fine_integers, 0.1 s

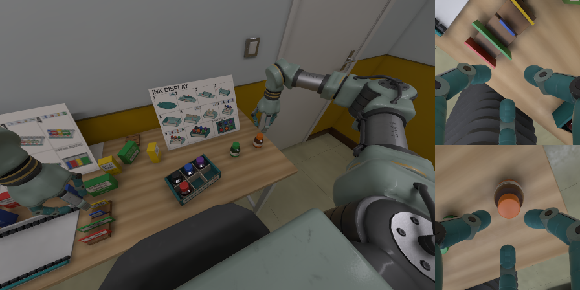R 490 -449 971, 0 1 -100, -87 -50 0, 40, tips 0 -28 146, 25 14 146, -24 14 146. L 402 253 1010, 0 0 -100, 96 -26 0, 39, tips 0 28 146, 24 -14 147, -24 -14 147. Base. Head -25 47. Camera 98 -34 1413, 62 -28 -73, -42 -91 0
49028,-44928,97092,-27104,15731,101,4021,0,-2778,14637,2462,1386,14647,-2435,1438,14601,40168,25350,100960,24959,19039,49,3922,0,2778,14615,2394,-1354,14656,-2387,-1375,14651,0,0,0,-4305,8212

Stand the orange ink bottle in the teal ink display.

49121,-45350,94814,-27239,15651,-26,4085,0,-2788,14636,2434,1453,14647,-2491,1502,14595,40165,25361,100946,24949,19029,29,3915,0,2702,14613,2310,-1327,14643,-2352,-1421,14643,-1,-17,2,-4286,8212
